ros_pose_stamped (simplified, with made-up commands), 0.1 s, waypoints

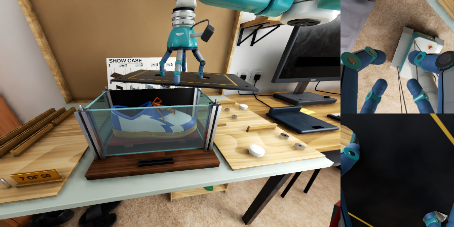R 450 -273 223, 0 -1 -100, 69 72 -1, 99, tips 0 -58 123, 95 0 110, 0 55 123, -94 0 110. L 367 333 260, 1 0 -100, 89 -45 1, 40, tips 0 26 123, 26 0 123, 0 -27 124, -26 0 123. Base. Head -32 29. Camera 154 -48 297, 74 -46 -48, -53 -85 0
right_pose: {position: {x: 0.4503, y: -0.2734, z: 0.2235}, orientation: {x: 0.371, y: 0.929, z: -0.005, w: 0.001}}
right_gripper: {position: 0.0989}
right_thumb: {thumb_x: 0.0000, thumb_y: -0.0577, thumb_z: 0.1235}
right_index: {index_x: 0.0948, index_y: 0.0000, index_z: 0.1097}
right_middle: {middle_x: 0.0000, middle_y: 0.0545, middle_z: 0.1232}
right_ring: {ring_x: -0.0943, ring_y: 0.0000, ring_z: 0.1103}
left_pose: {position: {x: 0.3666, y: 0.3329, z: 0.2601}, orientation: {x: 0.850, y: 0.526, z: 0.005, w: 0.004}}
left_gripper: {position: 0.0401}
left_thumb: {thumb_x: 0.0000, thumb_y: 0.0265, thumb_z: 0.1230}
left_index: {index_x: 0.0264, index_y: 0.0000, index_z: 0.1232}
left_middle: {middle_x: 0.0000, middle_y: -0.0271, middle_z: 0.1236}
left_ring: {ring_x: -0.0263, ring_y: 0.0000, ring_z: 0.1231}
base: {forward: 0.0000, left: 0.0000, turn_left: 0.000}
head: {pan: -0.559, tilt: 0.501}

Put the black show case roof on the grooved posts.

right_pose: {position: {x: 0.4603, y: -0.1930, z: 0.2244}, orientation: {x: 0.242, y: 0.970, z: -0.006, w: 0.001}}
right_gripper: {position: 0.0842}
right_thumb: {thumb_x: 0.0000, thumb_y: -0.0244, thumb_z: 0.1196}
right_index: {index_x: 0.0900, index_y: 0.0000, index_z: 0.1137}
right_middle: {middle_x: 0.0000, middle_y: 0.0080, middle_z: 0.1115}
right_ring: {ring_x: -0.0889, ring_y: 0.0000, ring_z: 0.1147}
left_pose: {position: {x: 0.3663, y: 0.3331, z: 0.2601}, orientation: {x: 0.850, y: 0.526, z: 0.005, w: 0.004}}
left_thumb: {thumb_x: 0.0000, thumb_y: 0.0265, thumb_z: 0.1229}
left_index: {index_x: 0.0265, index_y: 0.0000, index_z: 0.1231}
left_middle: {middle_x: 0.0000, middle_y: -0.0272, middle_z: 0.1236}
left_ring: {ring_x: -0.0271, ring_y: 0.0000, ring_z: 0.1231}
base: {forward: -0.0006, left: 0.0000, turn_left: 0.000}
head: {pan: -0.540, tilt: 0.501}
